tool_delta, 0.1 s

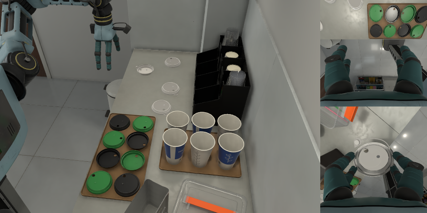R -234 636 161, 0 100 0, -89 0 -45, 81, tips 19 -48 131, 19 49 132, -19 49 132, -19 -49 132. L -190 518 853, 0 100 0, -13 0 -99, 112, tips 19 66 131, 19 -66 131, -19 -66 131, -19 66 131. Base. Camera 855, 0 67 74, 100 0 0

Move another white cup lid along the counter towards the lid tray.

R499499500500500500485t500506501i500490501m500490501r500510501 L500499501 B501552500
